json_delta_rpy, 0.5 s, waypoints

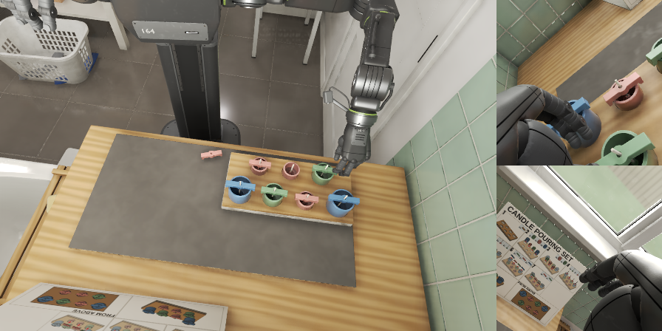R 492 -25 508, 10 -6 -99, 97 -23 11, 81, tips 13 -10 103, 18 89 104, 3 90 105, -11 90 102, -24 88 86. L 487 424 115, 0 -4 -100, -100 9 0, 22, tips 12 -22 104, 20 -56 105, 5 -57 105, -9 -35 52, -18 -33 46. Base. Camera 822 157 713, -48 7 -87, 3 100 6

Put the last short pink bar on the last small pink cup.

{"right": {"position": {"x": -0.1, "y": 0.1, "z": 0.1}}, "left": {"position": {"x": -0.4, "y": 0.3, "z": 34.4}, "rotation": {"roll": 0.0, "pitch": 0.1, "yaw": 0.0}, "grip": 0.28, "thumb": {"thumb_x": 0.2, "thumb_y": 0.8, "thumb_z": -0.1}, "index": {"index_x": 0.0, "index_y": 0.3, "index_z": 0.0}, "middle": {"middle_x": 0.0, "middle_y": -0.1, "middle_z": 0.0}, "ring": {"ring_x": 0.0, "ring_y": 0.2, "ring_z": 2.1}, "little": {"little_x": 0.6, "little_y": 0.6, "little_z": 2.9}}, "base": {"forward": 0.2, "left": -0.6, "turn_left": 0.0}}
